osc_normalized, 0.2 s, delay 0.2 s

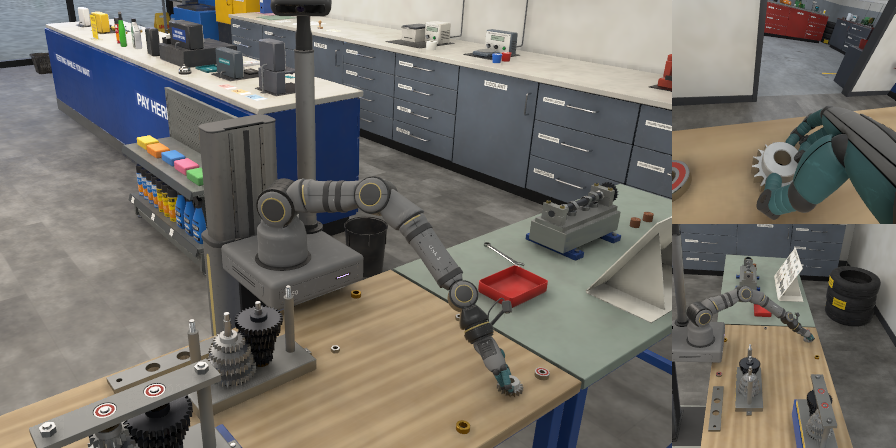R 690 191 833, 36 39 -85, 74 -67 0, 21, tips 13 16 90, 14 62 91, 6 37 59. Base. Camera 1388 -784 1733, -74 53 -41, 59 81 0

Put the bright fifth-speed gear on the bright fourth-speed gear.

[0.006, -0.001, 0.040, 0.000, 0.000, 0.000, 0.86, 0.000, 0.000, 0.000, 0.000, 0.000, 0.000, 0.000, 0.000, -0.007, 0.000, 0.000, 0.000]
